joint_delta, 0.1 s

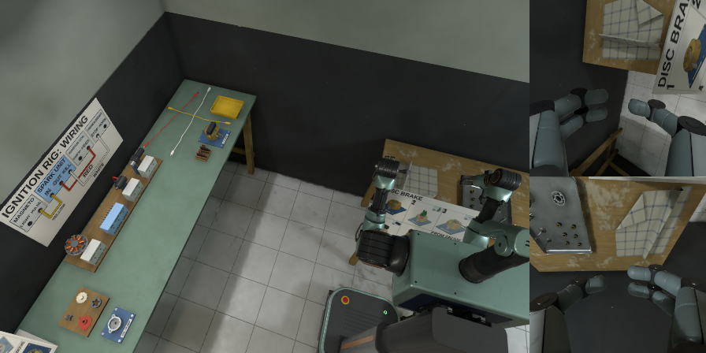R joints 29 -11 110 -10 -111 -95, 586 -188 226, 45 4 -89, -5 100 2, 23, tips 0 -21 130, 12 19 131, -12 20 131. L joints 20 -7 124 4 -111 5, 541 165 231, 53 -19 -83, -85 -8 -52, 23, tips 0 21 129, 12 -19 131, -12 -19 131. Torso joints 781. Base. Camera -329 451 1433, 49 16 -85, 29 -96 -1

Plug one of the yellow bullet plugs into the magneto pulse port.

R502494495492502498500t500500500i500501500m500501500 L501510497512502507499t500500500i500500500m500500500 B515523524
